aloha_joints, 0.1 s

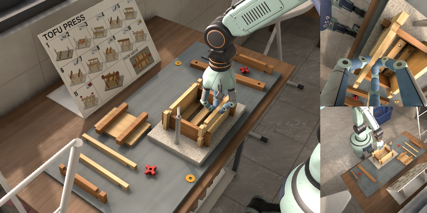R joints -3 -3 129 -1 47 4, 295 19 114, -7 0 -100, 100 0 -7, 7, tips 0 -15 146, 6 8 142, -6 8 142. Torso joints 181. Base. Camera -28 767 848, 43 -60 -68, -81 -59 1
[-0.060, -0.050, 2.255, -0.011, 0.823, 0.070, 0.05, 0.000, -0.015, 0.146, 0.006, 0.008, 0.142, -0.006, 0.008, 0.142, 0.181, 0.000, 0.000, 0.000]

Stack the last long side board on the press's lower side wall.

[-0.060, -0.040, 2.261, -0.011, 0.806, 0.071, 0.00, 0.000, 0.002, 0.137, -0.006, -0.003, 0.133, 0.006, -0.003, 0.132, 0.181, 0.000, 0.000, 0.000]
